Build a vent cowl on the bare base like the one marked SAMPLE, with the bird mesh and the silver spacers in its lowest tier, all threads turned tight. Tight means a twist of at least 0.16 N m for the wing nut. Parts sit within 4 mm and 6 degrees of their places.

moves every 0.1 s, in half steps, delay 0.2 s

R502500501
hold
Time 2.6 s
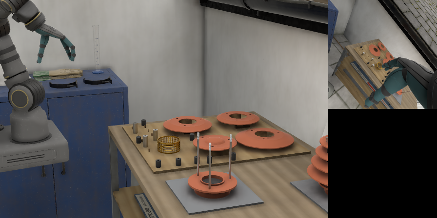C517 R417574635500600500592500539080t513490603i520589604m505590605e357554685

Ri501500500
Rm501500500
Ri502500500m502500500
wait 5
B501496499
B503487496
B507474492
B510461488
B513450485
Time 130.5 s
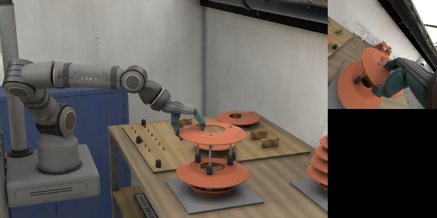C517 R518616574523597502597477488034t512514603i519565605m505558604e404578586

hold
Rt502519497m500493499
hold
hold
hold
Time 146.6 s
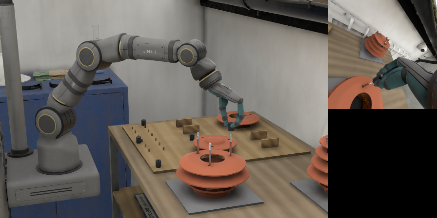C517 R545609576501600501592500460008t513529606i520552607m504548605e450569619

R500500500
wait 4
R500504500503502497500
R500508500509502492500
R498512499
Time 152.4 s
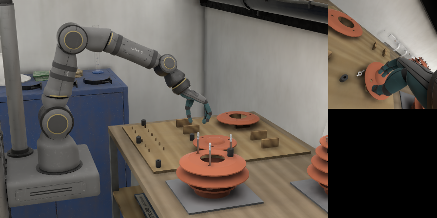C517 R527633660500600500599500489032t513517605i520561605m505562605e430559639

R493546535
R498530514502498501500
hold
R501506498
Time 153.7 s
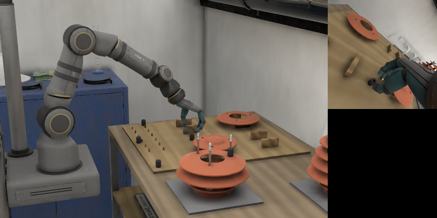C517 R524646674500600500600500493024t513521605i520557605m505558605e435561643

Rt500502500i500499500m500499500
Rt500504499i500498499m500498499
Rt500496501i500501501m500501501
hold
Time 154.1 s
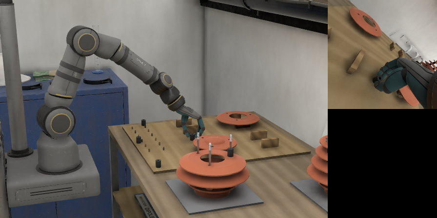C517 R524651674500600500600500493017t513526604i520555605m505556605e437562645

hold
Rt500505500i498496500m498496500
Rt500506500i498496500m498496500
Rt500506500m499496500
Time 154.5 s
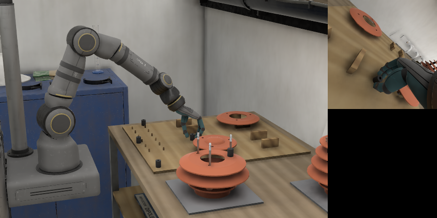C517 R524651674500600500600500493020t513523605i520556606m505557606e437562645

Rt501506500i499496500m500495500
Rt500507499m500495500
Rt500509499
Rt500511498i500496500m500495499
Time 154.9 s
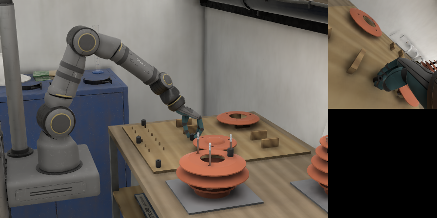C517 R524651674500600500600500493011t513528605i518553606m503551606e437562645

Rt500513497m501494498
Rt500510497m501493497
Rt499506498m501493497
hold
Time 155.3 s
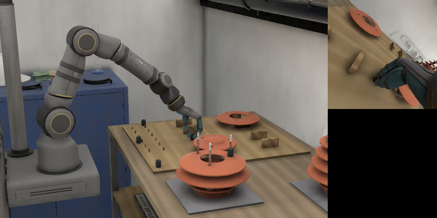C517 R524651674500600500600500493007t513532605i519555607m503548606e437562645

hold
R501484498
R500464494
R502440473
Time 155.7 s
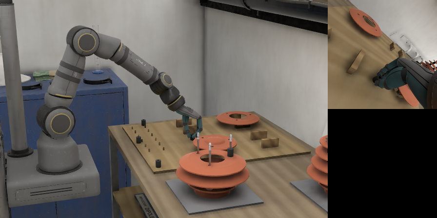C517 R524651674500600500600500493006t512531605i519554607m504545605e437562645

R503426446500502500500
R505426413500504500500
R507432389500506500500
R508438372500506500500
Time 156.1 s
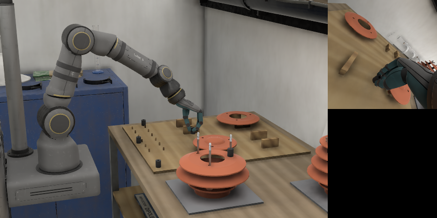C517 R524642670500600500600500493006t512531605i519554607m504545605e434560642

R508440364500506500500
R508442360500506500500
R508442360500506500500
R508442360500506500500
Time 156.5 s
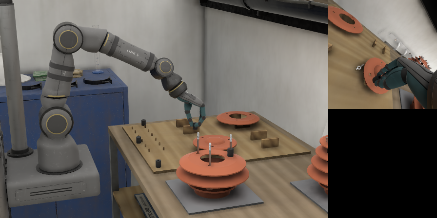C517 R525633650500600500599500490006t512531605i519554607m504545605e427558636

R508444360498506499500
R508444360498506499500
R508444360498506499500
R510444360500506500500
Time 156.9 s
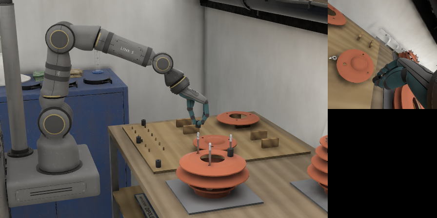C517 R526624629500600500599500486006t512531605i519554607m504545605e424557633

R508446360
R508450360500506500500
R508456358
R507462355498506499500
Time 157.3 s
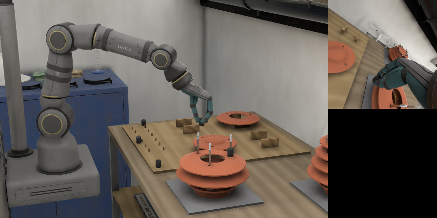C517 R527615607500600500599500483006t512531605i519554607m504545605e426558631

R508468353498506499500
R508476351498506499500
R508482353500508500500
R508488366
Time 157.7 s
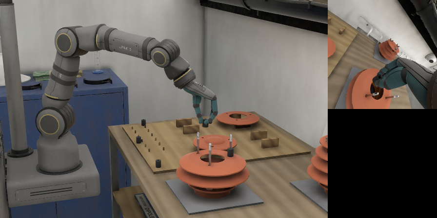C517 R528609585500600500598500480006t512531605i519554607m504545605e433560627

R506496384500506500500
R506506418
R504514449
R502512475
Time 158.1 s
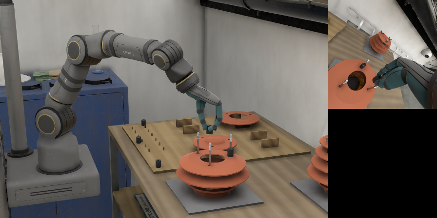C517 R529607564500600500597500477006t512531605i519554607m504545605e443565619

hold
hold
hold
hold
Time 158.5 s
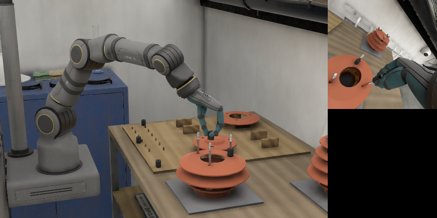C517 R529609560500600500597500477006t512531605i519554607m504545605e445567615

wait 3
R500500500501500498500
R498504499504500493500
R497508497507500485500
R495512496510500482500
R497514497
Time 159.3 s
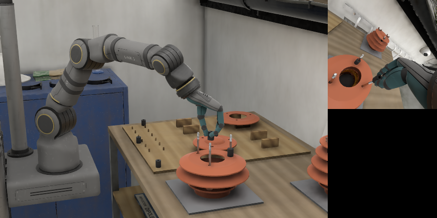C517 R529609559501600500597499477006t512531605i519554607m504545605e445567615

R499516497
R500518500
R500516500
R499514502
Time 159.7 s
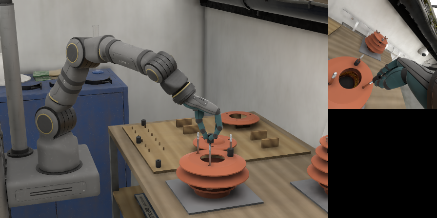C517 R529611559509600505597493476006t512531605i519554607m504545605e443566615

R502498501
hold
hold
hold
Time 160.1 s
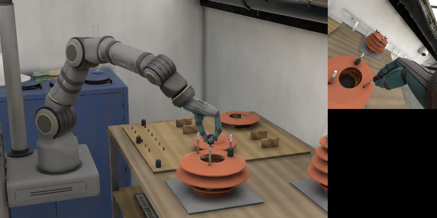C517 R529613559509599505597492476005t511531605i519554607m504544604e442566615

hold
hold
R499502502
R499506502
R499510502503500499500
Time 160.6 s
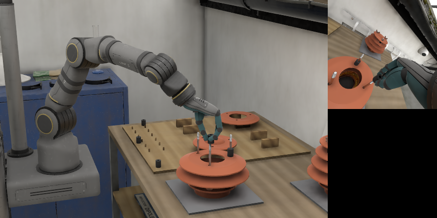C517 R529612559509599505597492476005t511531605i519554607m504544604e443566615

R502510501
hold
R502504501500500500500
hold
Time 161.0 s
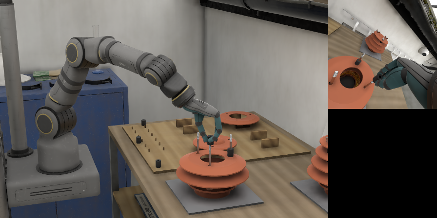C517 R529613559509599506597492476005t511531605i519554607m504544604e442566615

hold
hold
R502514501499500504500
R502530501496500505500
R502554501492500510500
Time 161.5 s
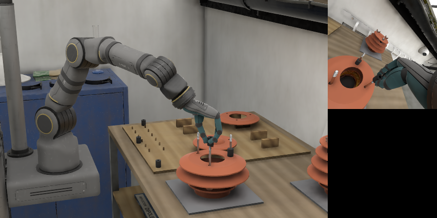C517 R529614559509599505597492476005t511531605i519554607m504544604e443566615

R502570501491500514500
R502568501491500514500
R504554501494500511500
R502532501496500507500
